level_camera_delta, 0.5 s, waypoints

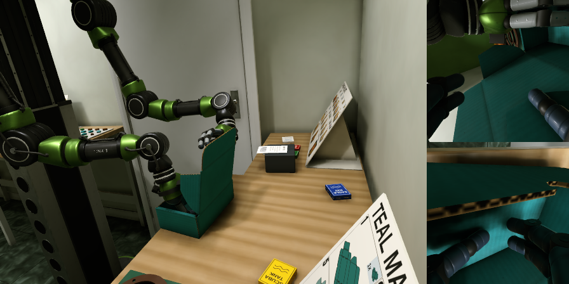R -103 420 681, 46 80 37, 23 -51 83, 19, tips 0 -18 145, 12 18 147, -12 18 146. L -34 274 704, -37 21 -91, 44 90 2, 73, tips 0 44 146, 12 -46 147, -12 -46 147. Base. Camera 1247, -4 31 95, 99 13 0

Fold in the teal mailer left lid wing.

R498513499501500501530t500470504i500500500m500500500 L487499534500500500505t500505500i500500500m500500500 B500500500
